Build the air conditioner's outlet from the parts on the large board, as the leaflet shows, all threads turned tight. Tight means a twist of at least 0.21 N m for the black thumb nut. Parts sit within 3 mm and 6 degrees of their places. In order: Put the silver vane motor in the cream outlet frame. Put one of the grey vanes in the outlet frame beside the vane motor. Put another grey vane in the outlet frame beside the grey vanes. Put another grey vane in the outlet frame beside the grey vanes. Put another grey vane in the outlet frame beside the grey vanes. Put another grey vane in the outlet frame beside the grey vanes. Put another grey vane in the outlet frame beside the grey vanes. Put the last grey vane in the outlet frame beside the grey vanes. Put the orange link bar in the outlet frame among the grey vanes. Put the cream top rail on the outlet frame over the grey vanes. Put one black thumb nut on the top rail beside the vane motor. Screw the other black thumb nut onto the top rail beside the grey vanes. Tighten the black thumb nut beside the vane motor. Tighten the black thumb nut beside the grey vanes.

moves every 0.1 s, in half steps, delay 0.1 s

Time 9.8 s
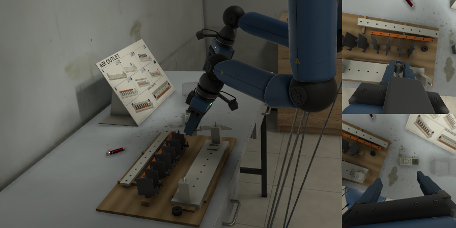C523 R523610584461591515484477596094e618575546 L503632522459590516538501593027e569577444

L569536555500494500500
L549558539500496500500
L529570524501498498500
L513564509
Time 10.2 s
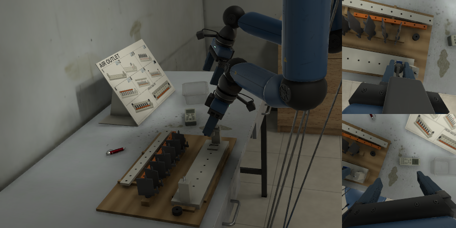C523 R523610584461591515484477596094e618575546 L516642532458590514534501594027e565577448

L503546503
L500524500
R500500500
hold
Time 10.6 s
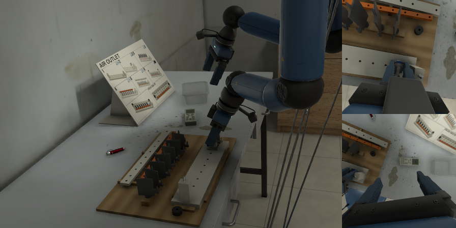C523 R523610584461591515484477596094e618575546 L517650533459590515534500594027e564577450

hold
L502500500
L504502499
L502504500
L500506500
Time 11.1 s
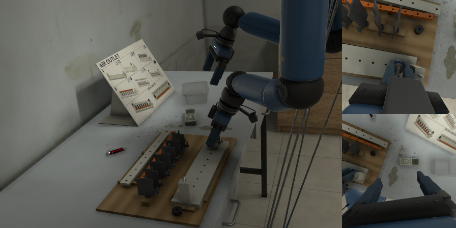C523 R523610584461591515484477596094e618575546 L517651533459590515534500594027e564577450

L500508500
L500508500
hold
hold
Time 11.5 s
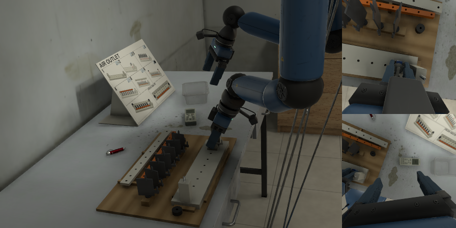C523 R523610584461591515484477596094e618575546 L517652533459590515534500594027e564577451

L500500500500500500510
L500500500500500500504
hold
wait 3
L500496500
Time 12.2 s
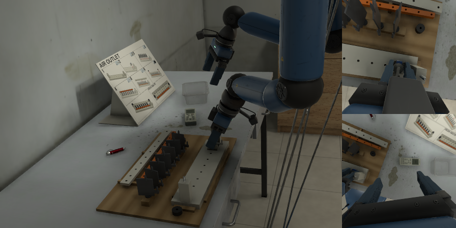C523 R523610584461591515484477596094e618575546 L517652533459590515534500594031e564577451

L500480500
L494464499
L471450501500506498500
L447444503498512499500
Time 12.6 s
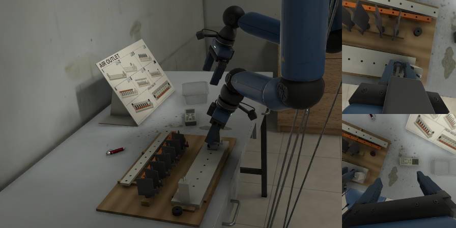C523 R523610584461591515484477596094e618575546 L516647533459590515534500594031e564577450

L425454504498514500500
L415472505500516500487
L423498507500514500500
L443520504500512500500
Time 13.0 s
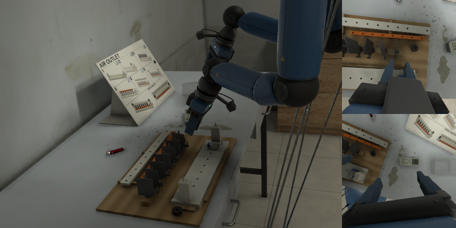C523 R523610584461591515484477596094e618575546 L502638534462591519544500590031e563577453

L469530501
L492532500
L500520500
hold
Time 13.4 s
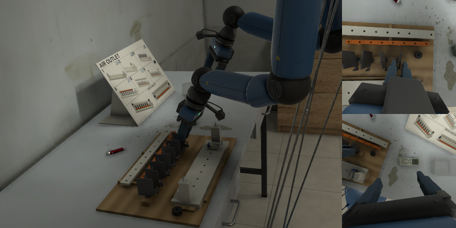C523 R523610584461591515484477596094e618575546 L494645534463591521548500588018e560577457

hold
L502500500500500500483
hold
hold
hold
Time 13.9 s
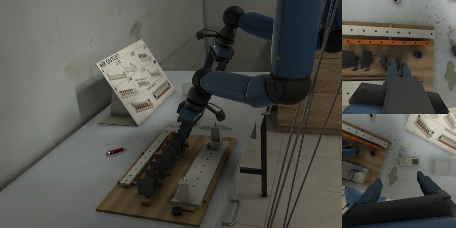C523 R523610584461591515484477596094e618575546 L494645534463591521548500587017e560577457

hold
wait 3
L500500500500500500514
hold
hold
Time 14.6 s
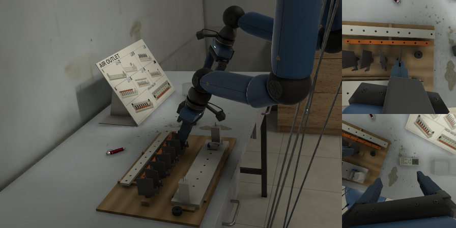C523 R523610584461591515484477596094e618575546 L494645534463591521548500588004e560577457

hold
hold
hold
L500492500
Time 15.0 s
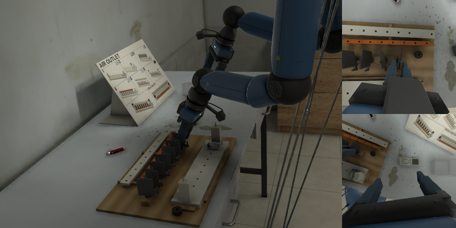C523 R523610584461591515484477596094e618575546 L494645534463591521548500588018e560577457

L500480500
L500470500
L500460500
L500460498
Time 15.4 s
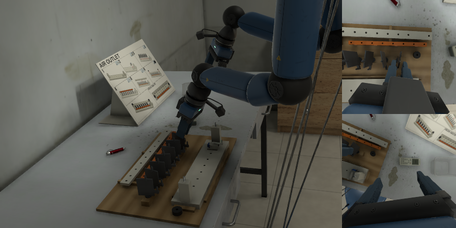C523 R523610584461591515484477596094e618575546 L494640534463591521548500588018e560577457

L500468500
L500480500
hold
L500498500
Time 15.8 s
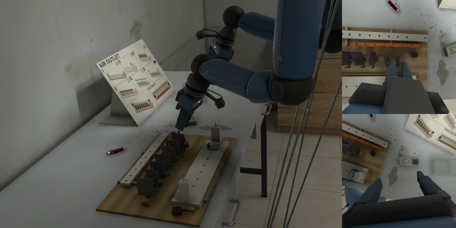C523 R523610584461591515484477596094e618575546 L494634534463591521548500587018e561577456

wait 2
L498512500500502500500
L498526500
L500534500500502500500
L500536500
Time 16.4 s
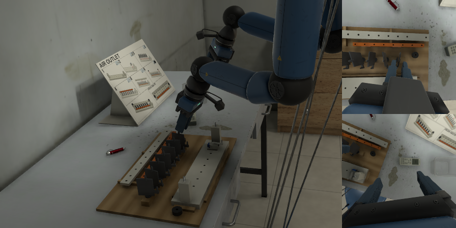C523 R523610584461591515484477596094e618575546 L493637534463591521549500587018e560577456

L500534500
L502528500
L502516500
hold
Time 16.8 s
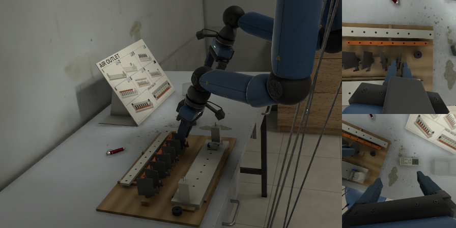C523 R523610584461591515484477596094e618575546 L494645534463591521550500587018e560577457

hold
L500500500500500500483
hold
hold
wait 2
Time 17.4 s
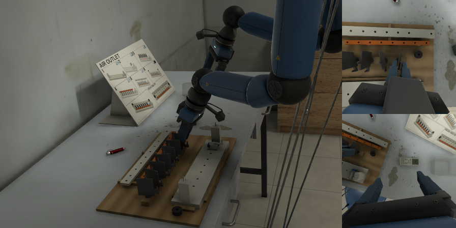C523 R523610584461591515484477596094e618575546 L494645534463591521550500587014e560577457

hold
hold
hold
L500498500500500500513
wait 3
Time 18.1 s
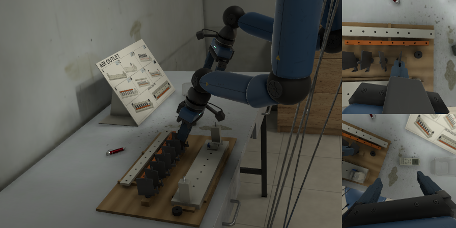C523 R523610584461591515484477596094e618575546 L494645534463591521550500587004e560577457

hold
hold
L502500500
L505500497
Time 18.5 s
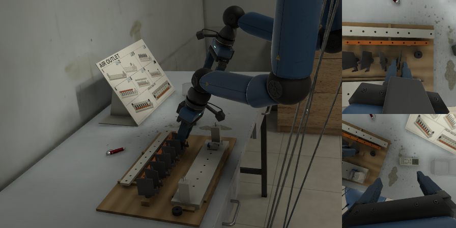C523 R523610584461591515484477596094e618575546 L494645534463591521550500587017e560577457

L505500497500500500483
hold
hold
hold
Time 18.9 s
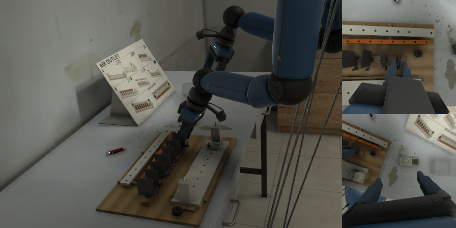C523 R523610584461591515484477596094e618575546 L494645534463591521550500587017e560577457

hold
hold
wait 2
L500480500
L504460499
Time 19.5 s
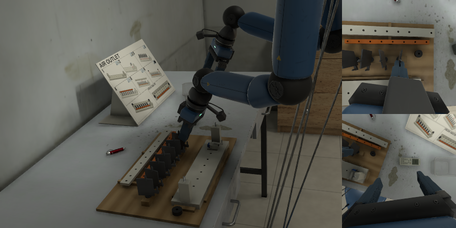C523 R523610584461591515484477596094e618575546 L494645534463591521550500587002e560577457

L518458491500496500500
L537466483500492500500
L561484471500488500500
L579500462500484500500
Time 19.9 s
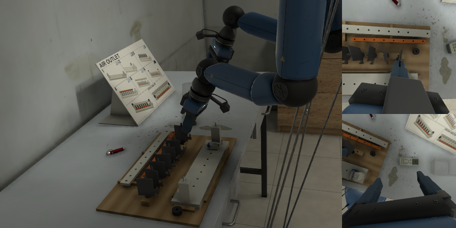C523 R523610584461591515484477596094e618575546 L499637532463591520547500588003e563577453

L585508459500484500500
L576510465500486500500
L550518475500490498500
L524524488500494498500
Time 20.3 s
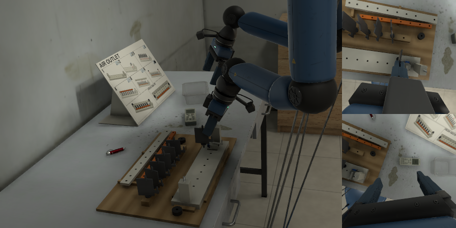C523 R523610583461591515484477596094e618575546 L516638524460590515536500593002e568576440

L508518498
L502506500
hold
hold
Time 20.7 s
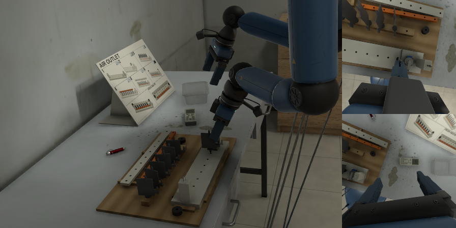C523 R523610584461591515484477596094e618575546 L519641522461591514534500594002e568576439

L500506500
L500514500500502500500
L500518500
L500518500
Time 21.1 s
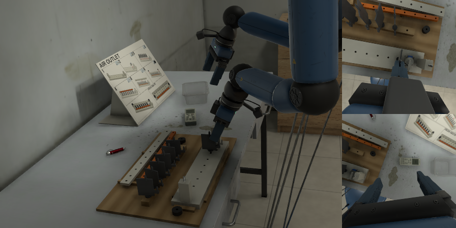C523 R523610584461591515484477596094e618575546 L519643522460591514534500594002e568576439

L500510500
hold
hold
L500500500500500500515
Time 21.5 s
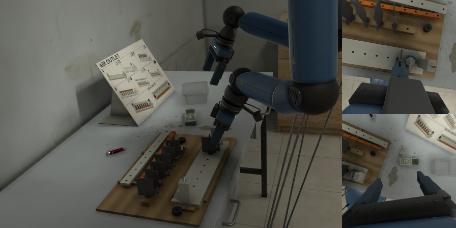C523 R523610584461591515484477596094e618575546 L519645522461591515535500594002e568576439

hold
hold
hold
hold
hold
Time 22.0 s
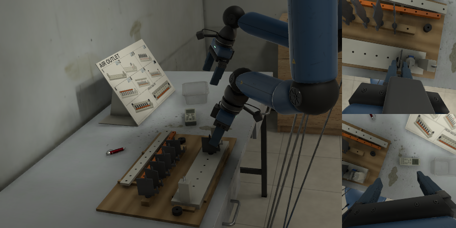C523 R523610584461591515484477596094e618575546 L519645522461591515535500594017e568576439

L502486500
L502466500
L492452500500498500500
L478446501500496500500
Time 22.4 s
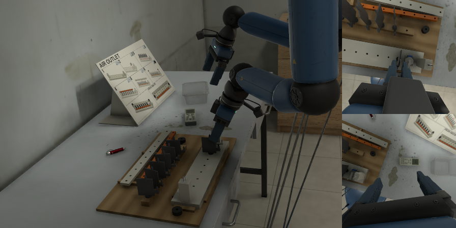C523 R523610584461591515484477596094e618575546 L519640522461591515535500594017e568576439

L452456506500490500500
L420480509500484498500
L401496510500480498500
L401502510498480499500
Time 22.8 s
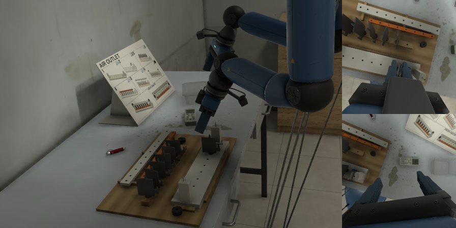C523 R523610583461591515484477596094e618575546 L506633523460591511526499597017e567577445

L421518507498484499500
L451540504500490500500
L480550501
L496548499
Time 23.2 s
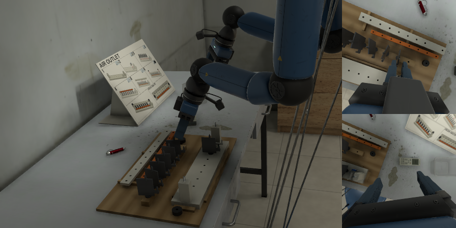C523 R523610584461591515484477596094e618575546 L491639525460592506516500599017e561577456

L500534500
L502514500
hold
hold
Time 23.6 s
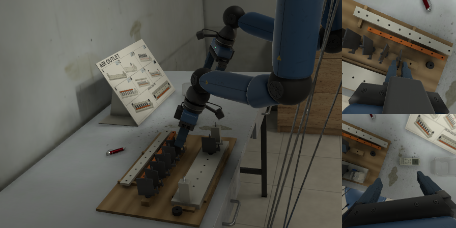C523 R523610584461591515484477596094e618575546 L491645524460591506516500599017e560577457

L500500500500500500483
hold
hold
hold
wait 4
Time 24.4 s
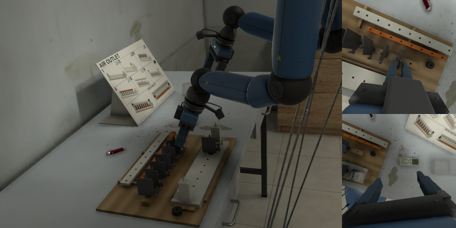C523 R523610584461591515484477596094e618575546 L491645525460591506516500599017e560577457

hold
hold
hold
hold
L500480502
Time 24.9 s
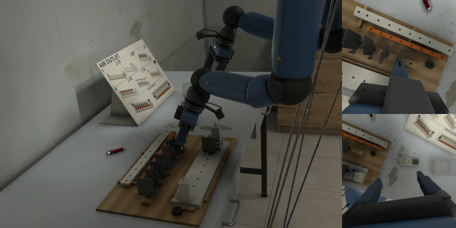C523 R523610584461591515484477596094e618575546 L491645524460591506516500599002e560577457

L504460499
L519458493500504500500
L537466483500508500500
L563484470500514500500
